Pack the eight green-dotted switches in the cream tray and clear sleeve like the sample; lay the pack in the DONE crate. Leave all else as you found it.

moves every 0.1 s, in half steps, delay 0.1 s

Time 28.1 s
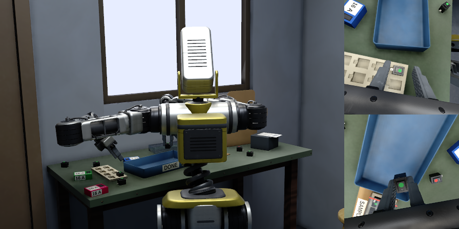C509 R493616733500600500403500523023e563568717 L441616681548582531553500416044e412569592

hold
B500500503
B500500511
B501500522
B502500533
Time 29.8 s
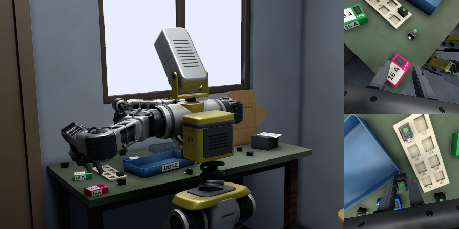C509 R439616703500600500406500465023e506568728 L424616631523582552591500459044e450569541

B504500551
B503500542
B502500532
R501500501 L499500501 B501500520
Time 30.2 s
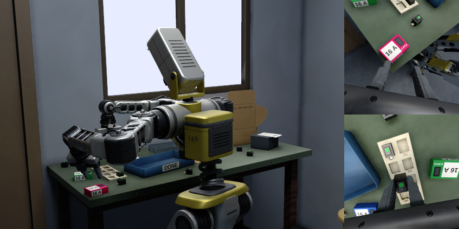C509 R427616689500600500414500449023e488568725 L425616616514582556597500476044e467569531

B500500508
R500500503 L500500503
hold
hold
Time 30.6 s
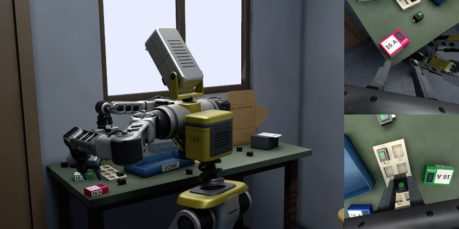C509 R426616687500600500415500447023e487568725 L426616614513582556598500478044e468569530

hold
R500518497
R498538496
R500552494500498500500
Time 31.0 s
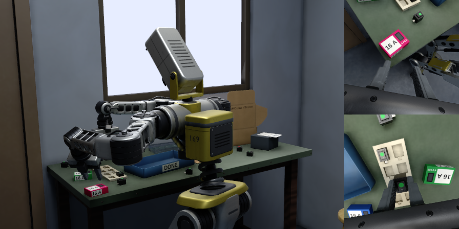C509 R426618687500600500415500447023e487569725 L426616614513582556598500478044e468569530

R498556496
R500546497
R500532500
R500516500
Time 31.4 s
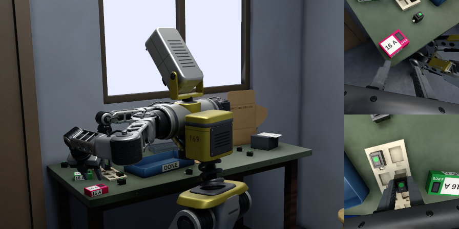C509 R426628686500600500415500447023e487574724 L426616614513582556598500478044e468569530

hold
R500500500
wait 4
R499500501
hold
hold
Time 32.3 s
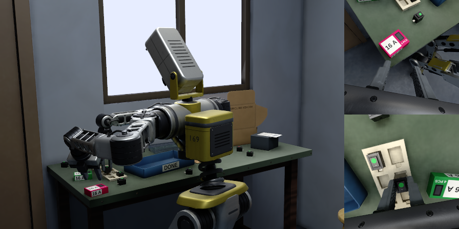C509 R425631686500600500415500447023e487575724 L426616614513582556598500478044e468569530

hold
R500506500
R500512500
R500514500
R500514500
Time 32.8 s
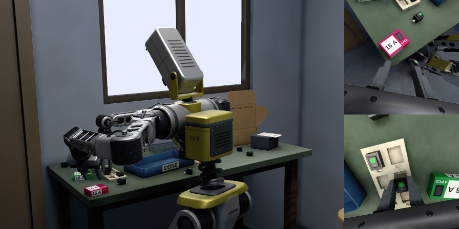C509 R425632686500600500415500447023e487576724 L426616614513582556598500478044e468569530

R500514500
R500512500
R500506500
R500502500
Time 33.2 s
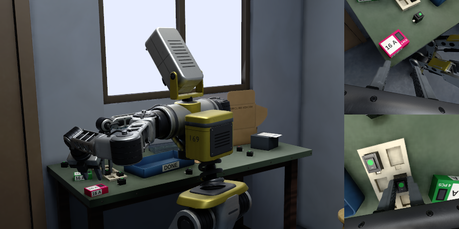C509 R425635686500600500415500447023e487577724 L426616614513582556598500478044e468569530

hold
hold
R500500500500500500510
R500500500500500500506
hold
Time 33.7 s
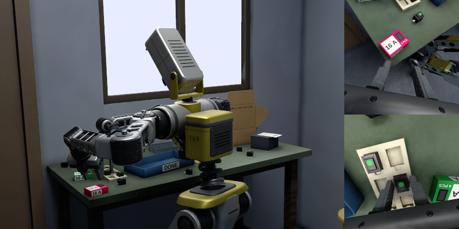C509 R425635686500600500415500447033e487578724 L426616614513582556598500478044e468569530

hold
R500486500 L499494513499502501500
R501462501 L496482537499508504500
R512440516503508500531 L497476570495516509500
